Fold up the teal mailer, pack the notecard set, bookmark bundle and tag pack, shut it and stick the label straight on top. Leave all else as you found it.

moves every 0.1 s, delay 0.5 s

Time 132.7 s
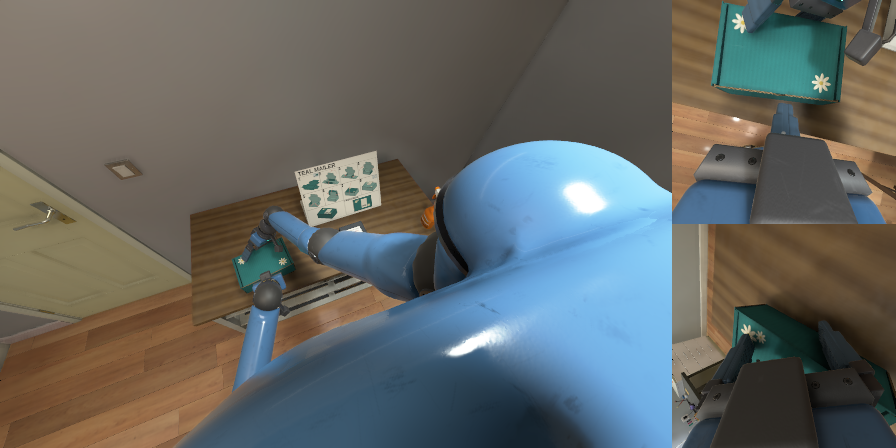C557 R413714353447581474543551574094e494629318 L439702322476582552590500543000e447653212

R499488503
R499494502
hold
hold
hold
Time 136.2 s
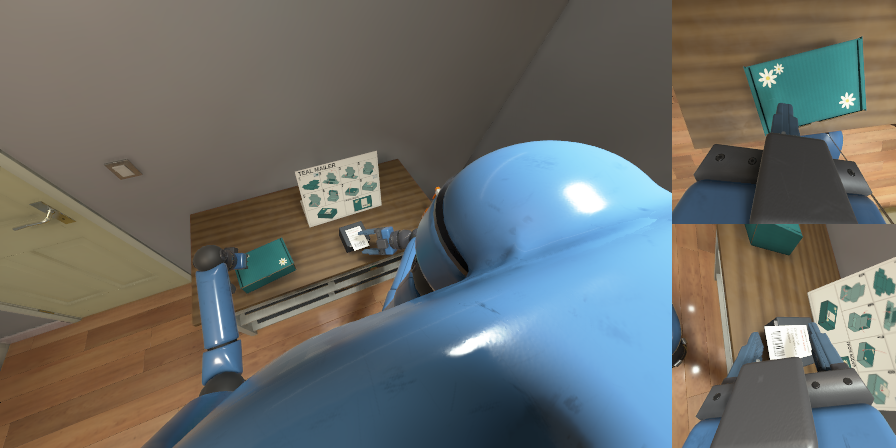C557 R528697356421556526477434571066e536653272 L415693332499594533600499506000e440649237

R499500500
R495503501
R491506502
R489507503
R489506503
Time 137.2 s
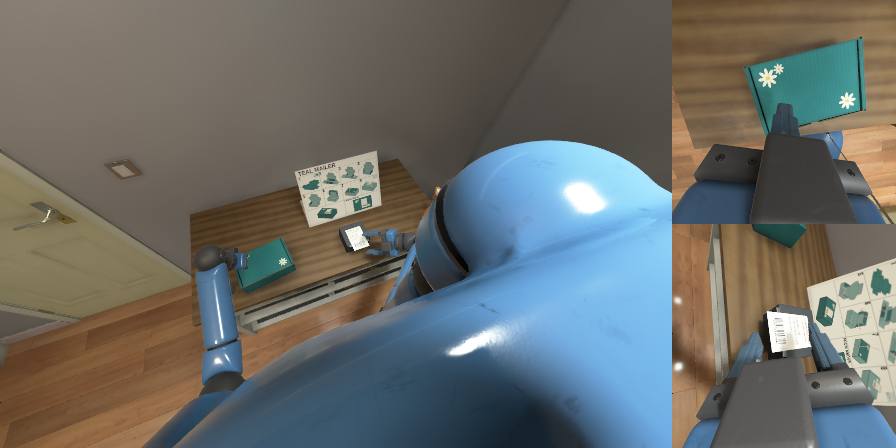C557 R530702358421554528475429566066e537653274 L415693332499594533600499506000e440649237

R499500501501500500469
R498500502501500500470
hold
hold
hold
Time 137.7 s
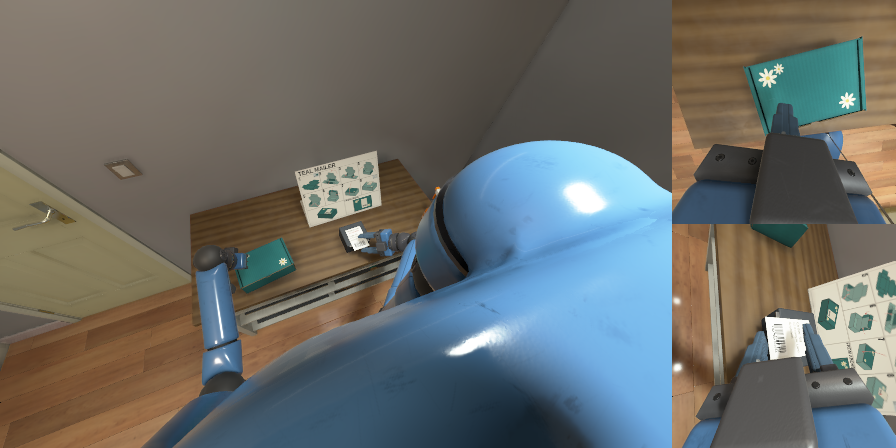C557 R526704359421554528475430567045e537653274 L415693332499594533600499506000e440649237

R501502499
L501500500
hold
hold
hold
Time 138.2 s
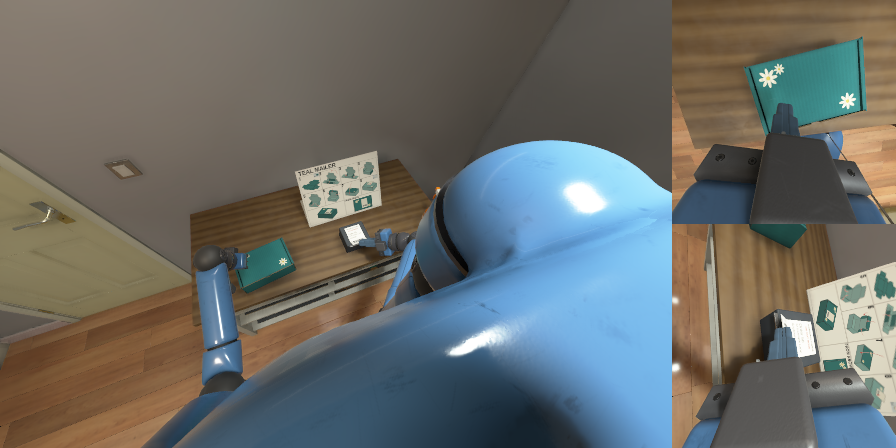C557 R526704360421554529475429566000e537653274 L415693332499594533600499506000e440649237

R500500501 L504498508498503499500
R498496502 L507497517496507498500
R497487501 L510497524495510497500
R497478500 L512497527494512496500
R492473498 L513496530494513495500
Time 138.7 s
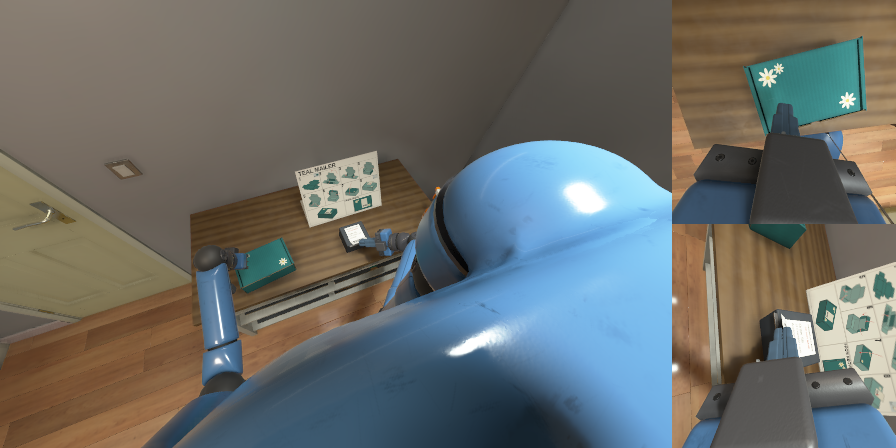C557 R526704360421553529476428565001e537653274 L415693332499594533600499506000e440649237

R486470497 L513495530494513494500
R475471495500499500500 L513495529495513494500
R465473494500498500500 L513496527496512495500
R457477493500498501500 L511499523497510496500
R452482491500498501500 L507501518498507497500
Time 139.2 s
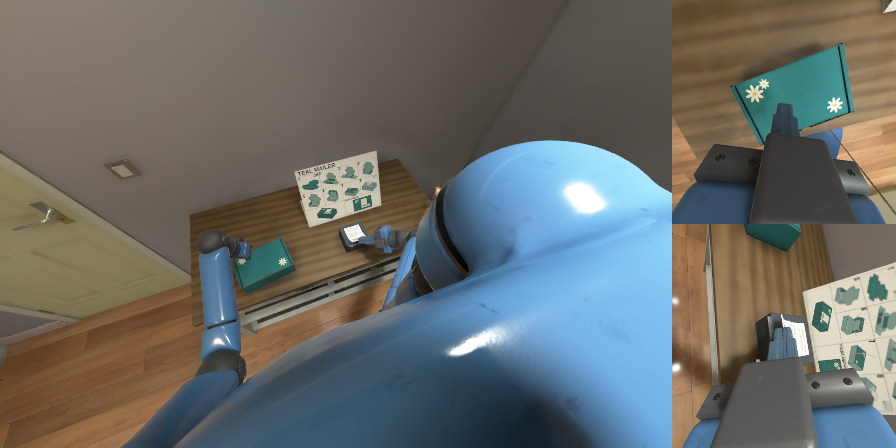C557 R525698360421554529475429566000e536653272 L419692342507596526600495493000e437644250

R449487490500498500500 L503501509499503498500
R448491490500498500500
R448496490500498501500
R448500490500498501500
R447503490500498501500
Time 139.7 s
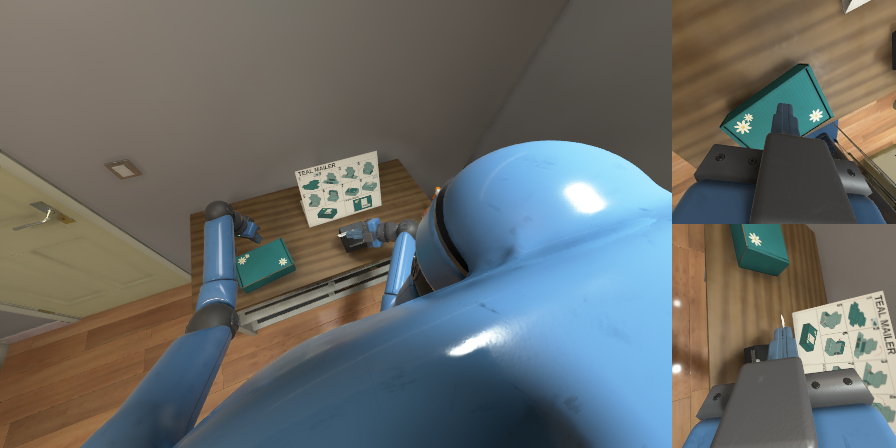C557 R509684358421555527474429566000e535652265 L426691357521597513594484471000e433630271

R447504491500498501500
R448504491500498500500
R448504492501498500500
R447504492501498500500
R447504493500498500500
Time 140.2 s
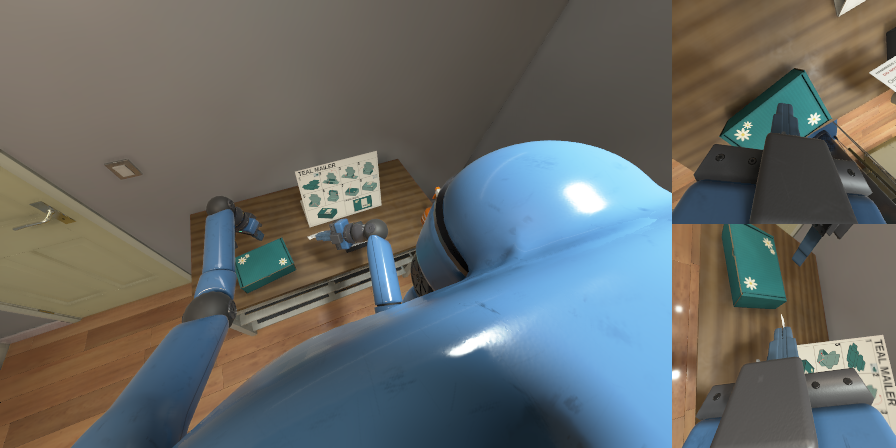C557 R481680353420555523471430565000e539652260 L427691359523597512593482469000e433627275

R449504494
R453505495500498501500
R465508496
R479510498
R491507499
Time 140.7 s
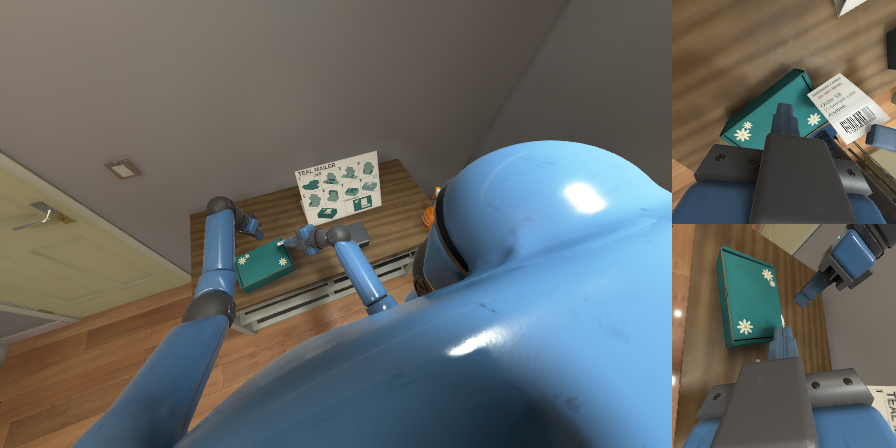C557 R452682348419555521469429563000e540653267 L427691359523597512593482469000e433627275

hold
hold
hold
R501501493500499500500
R502503485 L500501500
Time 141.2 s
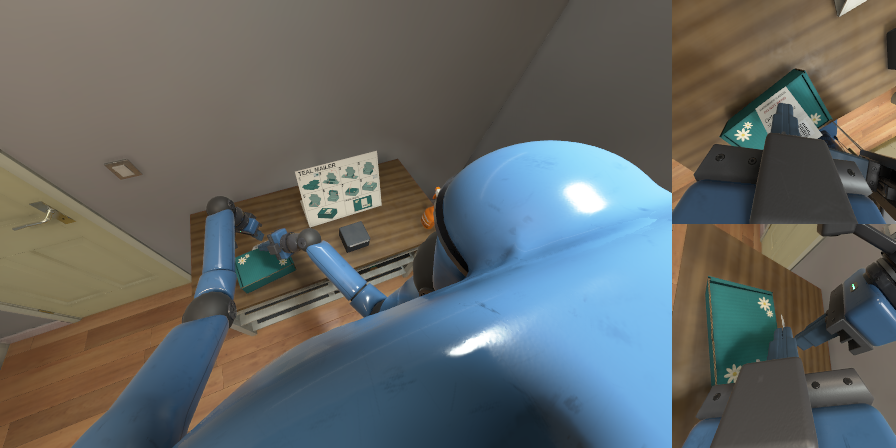C557 R431685346418554519468429563000e534653276 L427691359523597512593482469000e433627275

R505507483500499500500 L502508497
R508510484 L503516494
R508513486 L504521492
R507517487 L504522492
R505519490 L503521492
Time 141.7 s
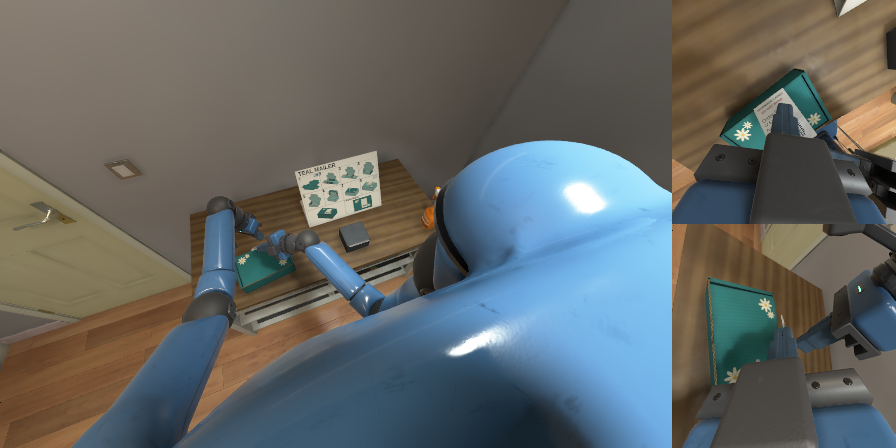C557 R430686344418554518467429563000e534653276 L427691359523597512593482469000e433627275

R504519492 L502517494
R503519494 L502510496
R502518496
R501510498
R501503500
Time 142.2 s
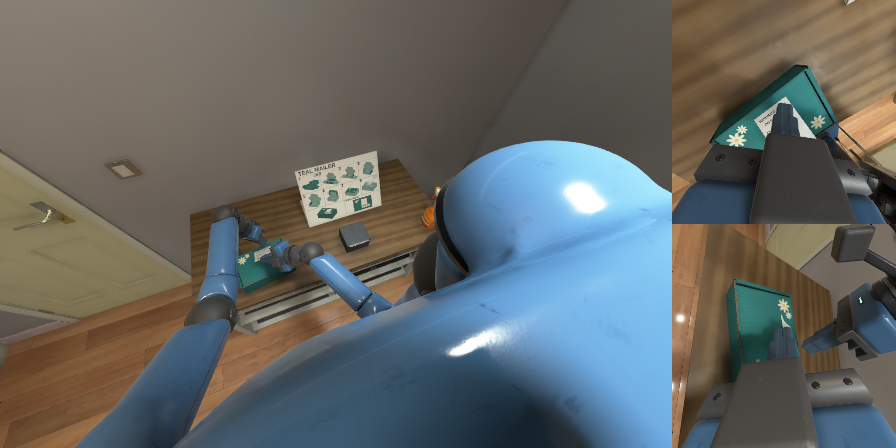C557 R433692336418554517467429562000e539653271 L429700356523597512593482469000e433629273

hold
hold
L500505500
R500499500500500500510 L500509500
R500499500500500500509 L500509500
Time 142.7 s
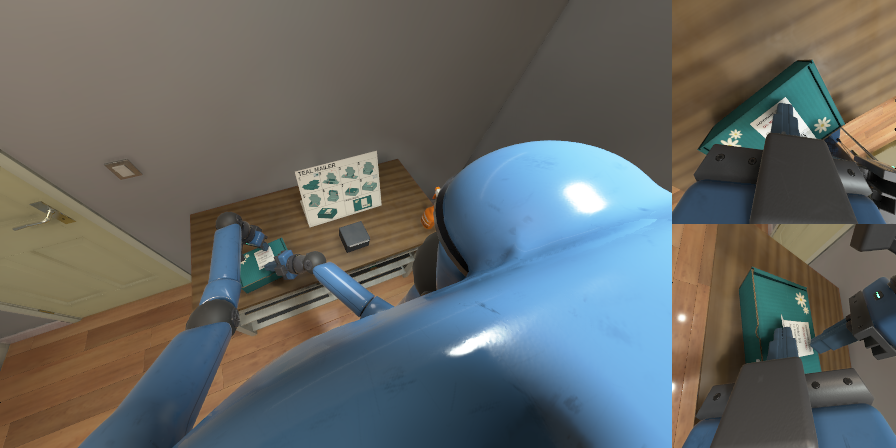C557 R435701333418554517467429562000e540653270 L429705355523597512593482469000e434630272

L500508500
R500499499
R500499498
R503499494
R507498488
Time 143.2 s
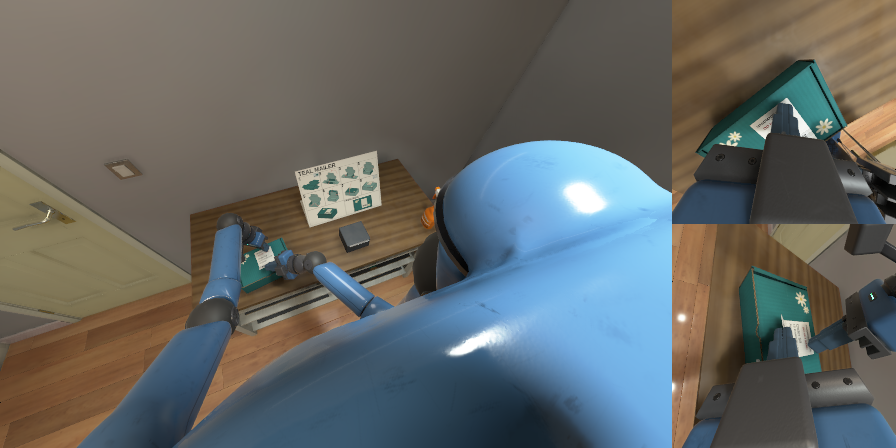C557 R435702333418554517467429562000e540653270 L429707355523597512593482469000e434629272

R512497487
R517495490 L500503499
R524493499 L501498497
R531491507 L504493492
R534490509 L509494484
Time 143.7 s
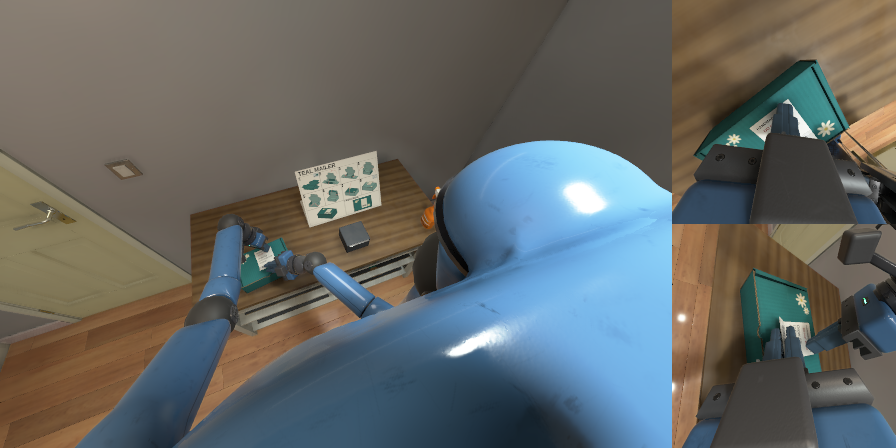C557 R435701332418554517467429562008e541653270 L429708355523597512593482469000e433628274

R534489509 L512498479
R529491507 L509504483
R522494505 L504507492
R511497504 L501508498
L500507500
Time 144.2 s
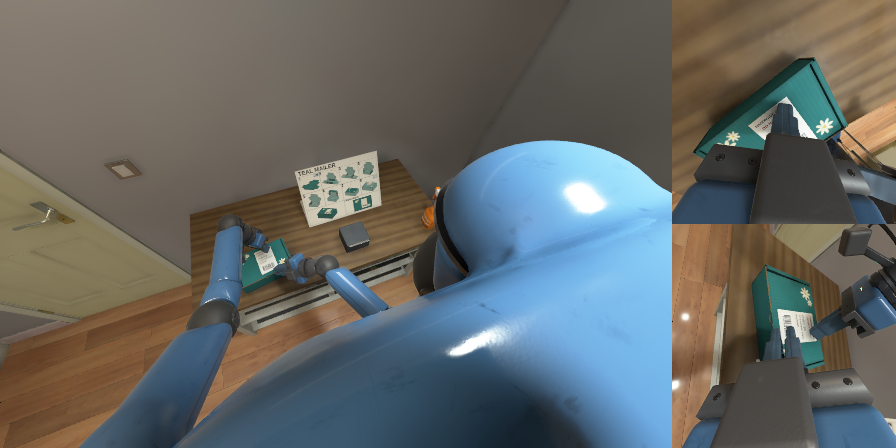C557 R447698329418554517467429562008e548651260 L430706353523597512593482469000e434631270

hold
L500504500
L501498497
L504493493
L508494485
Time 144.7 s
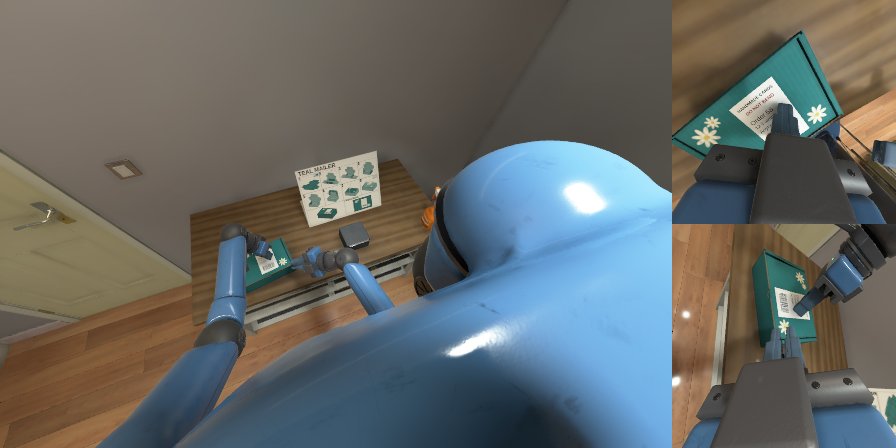C557 R460694333418554517467429562008e548650254 L433708347523597512593482469000e437637263

L511498479
L509504482
L505507492
L502508498
L500506500
